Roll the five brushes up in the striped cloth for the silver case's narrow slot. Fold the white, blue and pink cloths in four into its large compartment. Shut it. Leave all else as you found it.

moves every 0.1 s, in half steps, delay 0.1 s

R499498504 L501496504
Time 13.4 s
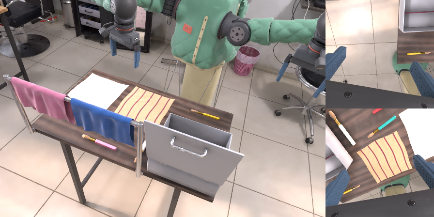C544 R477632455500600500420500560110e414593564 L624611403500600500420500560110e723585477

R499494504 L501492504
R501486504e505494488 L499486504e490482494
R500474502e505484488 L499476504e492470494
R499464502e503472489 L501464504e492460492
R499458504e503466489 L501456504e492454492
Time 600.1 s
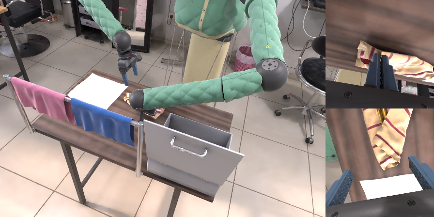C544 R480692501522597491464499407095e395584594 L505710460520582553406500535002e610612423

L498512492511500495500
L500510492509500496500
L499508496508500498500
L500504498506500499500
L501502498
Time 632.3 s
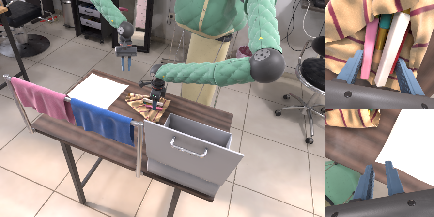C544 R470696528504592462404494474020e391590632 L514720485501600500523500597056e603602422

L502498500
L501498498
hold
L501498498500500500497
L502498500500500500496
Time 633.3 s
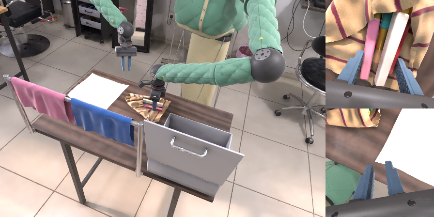C544 R470696528505592462404494474020e391590632 L514720485501600500523500597054e603602422

L501498498
L501498498500500502509
hold
hold
L502498501500500500500
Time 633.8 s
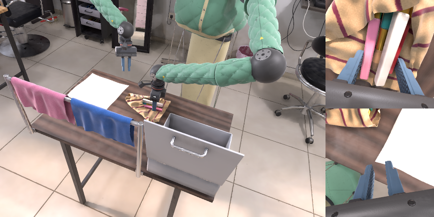C544 R470696528505592462404494474020e391590632 L514720484500600500523500597055e604602422

hold
hold
hold
L502498500
hold
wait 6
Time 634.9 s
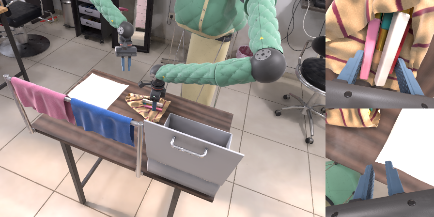C544 R470696528505592462404494474020e391590632 L514720484500600500523500597055e603602422

hold
hold
hold
hold
hold
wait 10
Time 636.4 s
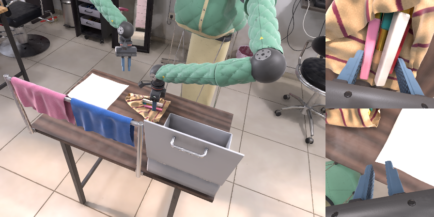C544 R470696528505592462404494474020e391590632 L514720484500600500523500597055e603602422

hold
hold
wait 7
L502498501500500500512
hold
hold
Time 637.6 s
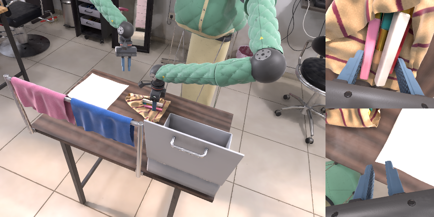C544 R470696528505592462404494474020e391590632 L514720484500600500523500597055e603602422

hold
hold
hold
L502472500
L506448499
L513446493
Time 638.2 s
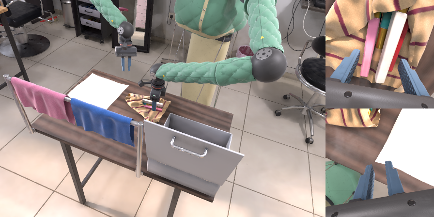C544 R470696528505592462404494474020e391590632 L514717484500600500523500597067e604601422

L522462488
L531478478e530480495
L536488470e534484495
L526494479e522488496
Le508498498
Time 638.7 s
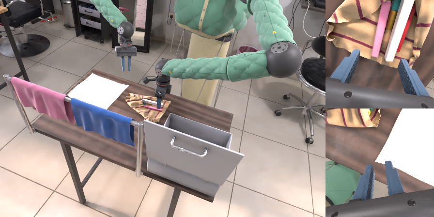C544 R470696528505592462404494474020e391590632 L520710480500600500523500597067e612594420

hold
hold
hold
hold
L508504498500500500460
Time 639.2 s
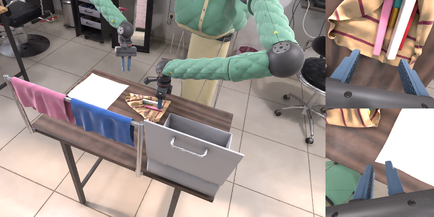C544 R470696528505592462404494474020e391590632 L521710479500600500523500597067e614593420

L513510493500500500460
L515518492500500500460
L515522492500500500476
L511524495
L506524499
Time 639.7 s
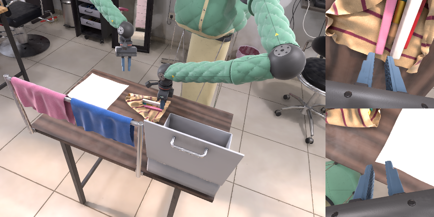C544 R470696528505592462404494474020e391590632 L523713477501600500523500597019e616595420

L502522501
L502520501
L502514500
L502510500
hold
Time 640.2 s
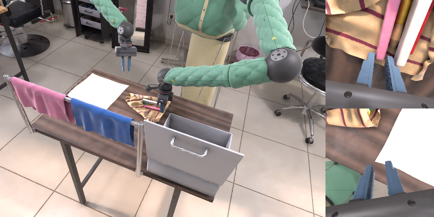C544 R470696528505592462404494474020e391590632 L523720477501600500523500597019e615599420

hold
hold
L502498501500500500494
hold
hold
L502498500499500502495
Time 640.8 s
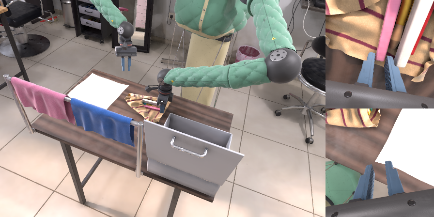C544 R470696528505592462404494474020e391590632 L523720477501600500523500597014e615600420

hold
L504498501500500500495
hold
hold
hold
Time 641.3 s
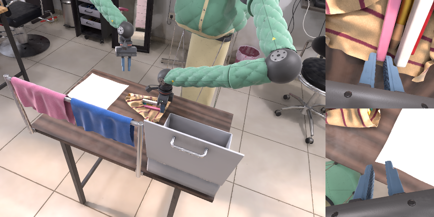C544 R470696528505592462404494474020e391590632 L523720477500600500523500597014e615600420

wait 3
L504484499e498490499
L506472500e501484498
L511470510500498500500e503484497
L517480518500494500500
L516494521
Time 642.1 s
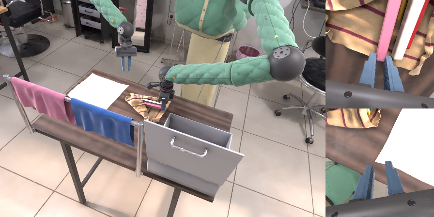C544 R470696528505592462404494474020e391590632 L525716478500600500522500598014e616597420

L511506518
hold
L503502505
hold
hold
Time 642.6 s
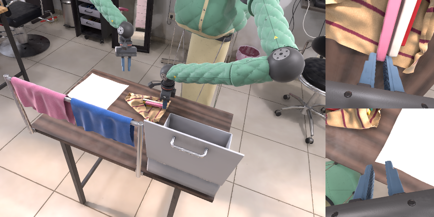C544 R470697528505592462404494474020e391590632 L526717481500600500520500598014e616598420

hold
hold
L500498500
L498498500
L496498501
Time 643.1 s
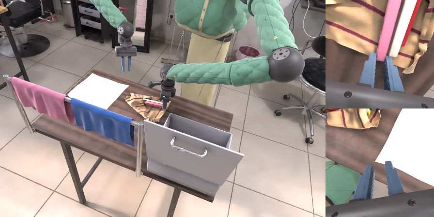C544 R470696528504592462404494474020e391590632 L526717481500600500520500598014e616599420

L497498503
L499498502500498500500
hold
hold
hold
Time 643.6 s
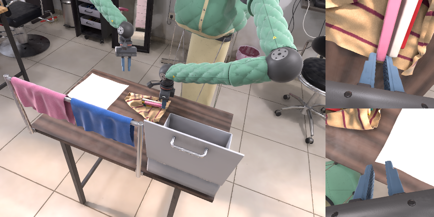C544 R470696528505592462404494474020e391590632 L525717481500600500520500598014e615599420

hold
hold
L502498501500500500510
L502498501500500500509
hold
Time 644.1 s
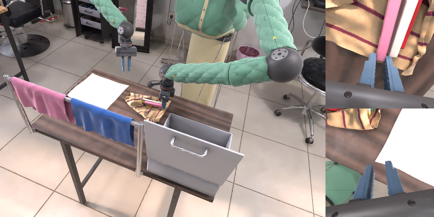C544 R470696528505592462404494474020e391590632 L525717481501600500520500598020e615599420

L504498499
hold
hold
hold
hold
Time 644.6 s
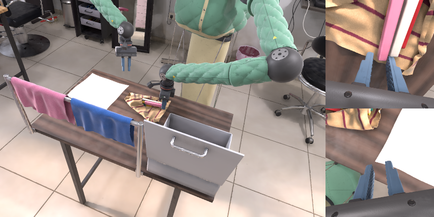C544 R470696528504592462404494474020e391590632 L525717481501600500520500598023e616599420

hold
L502496501
L504480501
L506464500
L506456500500496502500e508478498
L504458501499492502500e507476496
L501460504499484502500
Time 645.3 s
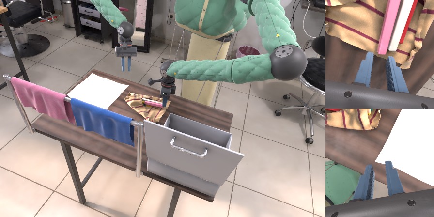C544 R470696528505592462404494474020e391590632 L526712481500600500519500598023e618595420

L498464509496474501500
L496466516496468501500
L493468520497466503500
L491472523497466503500
L491478523497466503500
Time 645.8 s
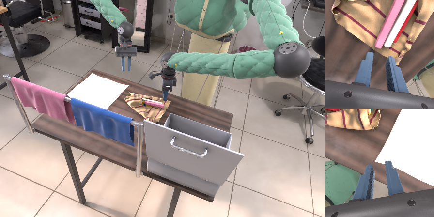C544 R470696528505592462404494474020e391590632 L524702484499600497495503600023e618594420

L491484523497466503500e476512504
L491488521497466503500e476514504
L492492518497468505500e484518504
L494496516498468507500e489522505
L494498516498466507500
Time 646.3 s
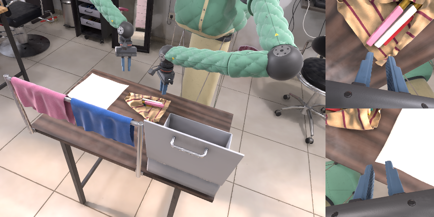C544 R470697528505592462404494474020e391590632 L521698489498600493465506593023e614597420

L496500516498468507500
L493498514496468507500
L493498514496466507500
L495500514497466505500
L495502514498468507500e487520505
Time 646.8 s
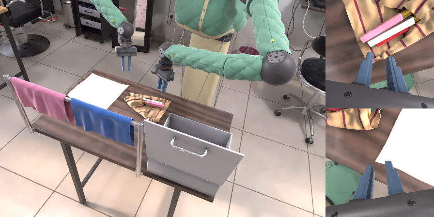C544 R470696528504592462404494474020e391590632 L519698493494599489438505578023e612604421

L495500512496468507500e487522505
L495500512496468507500e487526507
L497502511497470505500e489528507
L496502509497472505500e489524507
L498504509497474505500e491522506
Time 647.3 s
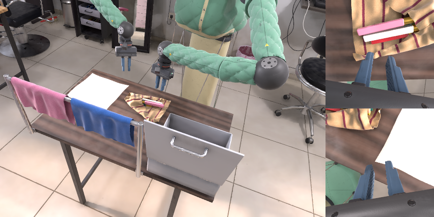C544 R470696528504592462404494474020e391590632 L517699496493598484417503556023e609610423

L498504509499478504500
L499502504499482504500
L499500504499484504500
L501500504499488502500
L501500504499492502500
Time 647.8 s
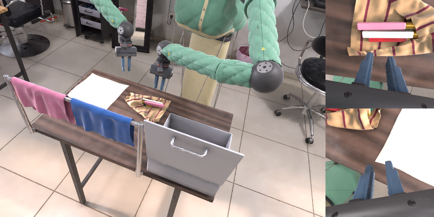C544 R470697528505592462404494474020e391590632 L516700498493598481408501539023e608615424

hold
hold
hold
R505498495502502500500 L504498499502506500493
R508498490504504499500 L507498496506512499500
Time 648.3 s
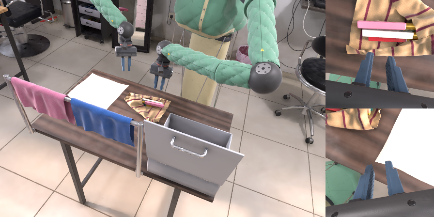C544 R470696528505592462404494474020e391590632 L516700498493598481407500536023e608616425

R512498482508504500500 L511498495508516498500
R513498478510506499500 L515500494510520498500
R514498474510508499500 L515500492514526497500e527478491
R513500472512508497500 L516500492516530496500e529474491
R515500469514510497500 L516498492516532496500e529476493
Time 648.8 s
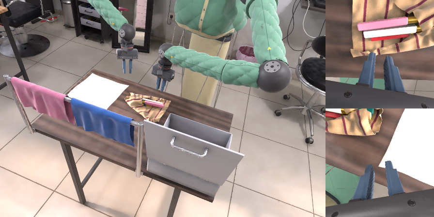C544 R472697522504595469402497479020e391590622 L518701497492599491415498553016e614613423

R516500467514510498500 L517500494516534496500e527478493
R518502466514510498500 L519500493517534496500
R518502466514510497500 L519502493517536496500
R518500466514510497500 L517500494517536496500
R517502469514510498500 L515502494517536496500
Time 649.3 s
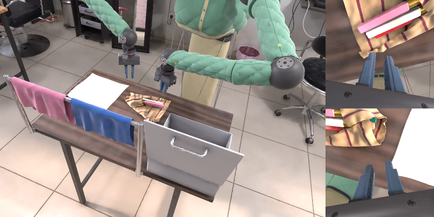C544 R476698514504598481401502488020e393589605 L522702495496600508436491576016e621607422

R517504469514510498500e517498428 L516502496517536494500
R516504467514510498500 L516502496517534494500
R518502466516512496500 L513502495517536496500
R517504469516510496500 L514502497517536496500
R515504469514510497500 L512502497518536497500e496498499
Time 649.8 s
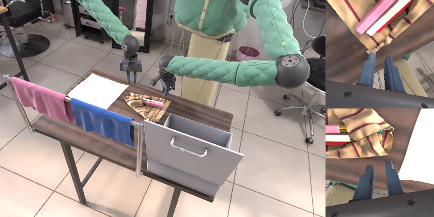C544 R480699505505600495400505499020e397589589 L526703493506597524463480591016e624605421

R517504471514510498500 L510504498519534501500e498502500
R517506471514510498500 L508506498520532505500
R517508469514510498500 L508508500520532507500
R513514472515510500500 L506512500521532509500
R515516471515508500500 L506514500521532509500
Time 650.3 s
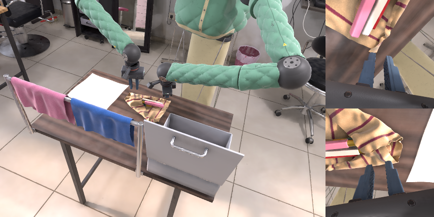C544 R484701497507600506400507507020e402591575 L528704492512592536489465593016e626605421

R514518474514508498500 L504514501520528507500
R512516476512508499500 L504514501518528508500
R510516481510506499500e526520456 L502514501516524506500
R509514485510506499500e523516461 L502510501514520505500
R507512488508506500500 L503510503509518504500
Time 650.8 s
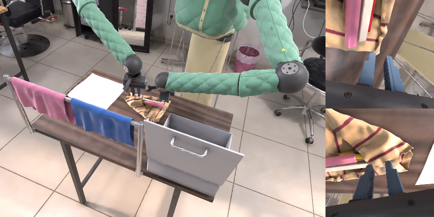C544 R488707489508598519401505516020e407595564 L529709491517585550518448583016e628611423

R505512488506504500500 L503508503509514504500
R506506490504502501500 L500504502507510504500
R503504495504502499500 L500504502505508503500e488504501
R502502500 L500502502502506501500
R500500502 L499498502
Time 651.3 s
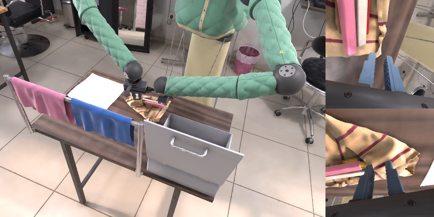C544 R489710486509597524402505519020e411598558 L530711492520582554529443577016e627614423

hold
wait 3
R499498502 L499498502
R497496503
hold
L499496504
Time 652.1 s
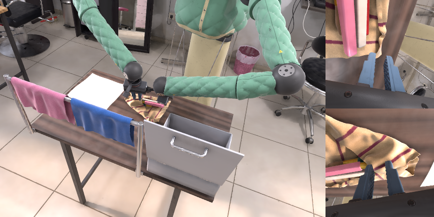C544 R489710486509597524402505519020e411598558 L529712492520582554529443577016e626614423

R501498504
hold
L499500502
R499500502 L497502505
R499502504 L496504509
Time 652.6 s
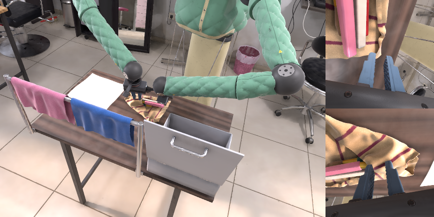C544 R489710486509597524402505519020e411598559 L529712492520582554529443577016e626614423

R501504504 L497506511
R501504504 L495508512
R501504504 L497508511
R501506504 L497510513
R501506504 L499510513
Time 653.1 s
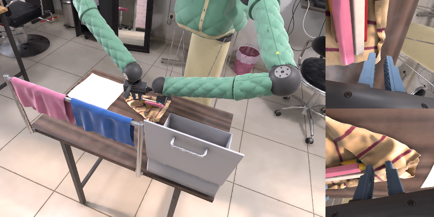C544 R489712487510597524402505519020e411599559 L528714494520582554529443577016e624616424

R501504504 L501510512
R499504504 L502508510
R499504504 L504508509
R501504504 L504508509
R501502504 L502508508
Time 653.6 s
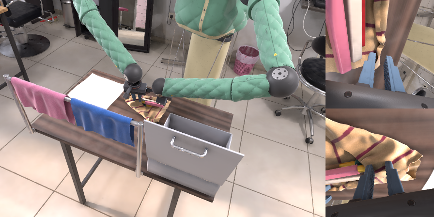C544 R489713487510597524402505519020e411600559 L529717496520582554529443577016e623618424

R501502504 L501504506
R501504504 L501502504
hold
hold
hold
hold
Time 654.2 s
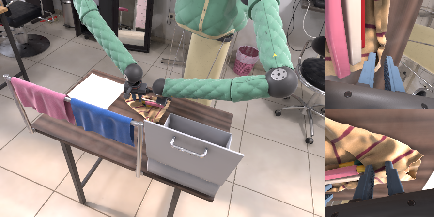C544 R489714487509597524402505519020e411600558 L529719497520582554529443577016e623619425

hold
hold
hold
hold
hold
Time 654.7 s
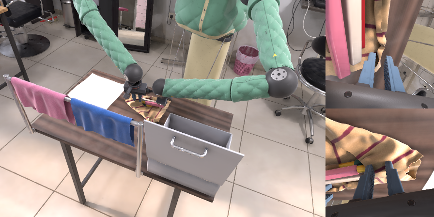C544 R489714487509597524402505519020e411600558 L529719497520582554529443577016e623619425

hold
hold
hold
hold
hold
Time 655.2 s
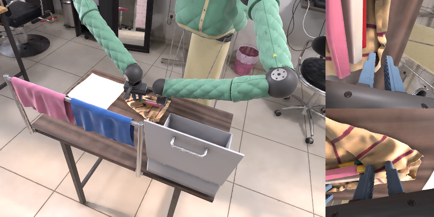C544 R489714487509597524402505519020e411600558 L529718497520582554529443577016e623619425

hold
hold
hold
hold
hold
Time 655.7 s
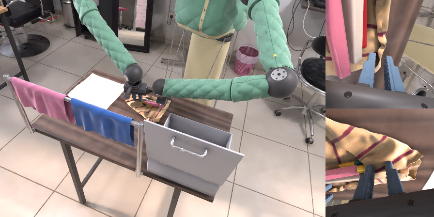C544 R489714487509597524402505519020e411600558 L529719497520582554529443577016e623619425

hold
hold
hold
hold
hold
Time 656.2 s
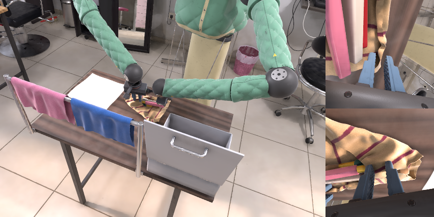C544 R489714487509597524402505519020e411600558 L529718497520582554529443577016e623619425

hold
hold
hold
hold
hold
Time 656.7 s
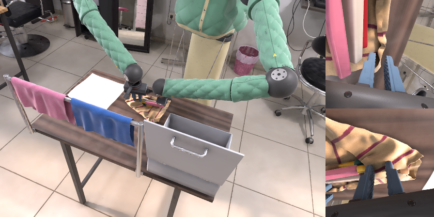C544 R489714487509597524402505519020e411600558 L529718497520582554529443577016e623619425

hold
hold
hold
hold
hold
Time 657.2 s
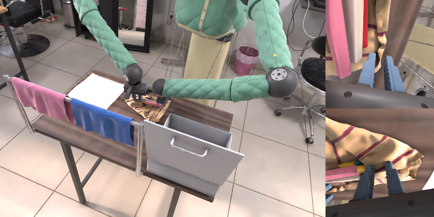C544 R489714487509597524402505519020e411600558 L529718497520582554529443577016e623619425

hold
hold
hold
hold
hold
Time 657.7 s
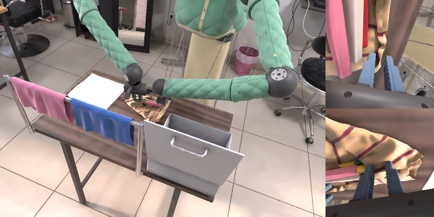C544 R489714487509597524402505519020e411600558 L529718497520582554529443577016e623619425

hold
hold
hold
hold
hold
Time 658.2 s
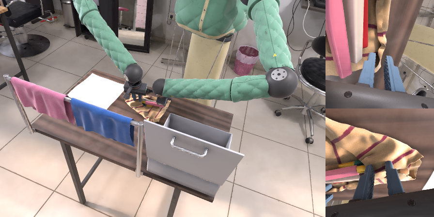C544 R489714487509597524402505519020e411600558 L529718497520582554529443577016e623619425

hold
hold
hold
hold
hold
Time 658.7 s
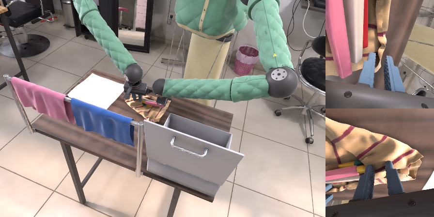C544 R489714487509597524402505519020e411600558 L529718497520582554529443577016e623619425

hold
hold
hold
hold
hold
hold
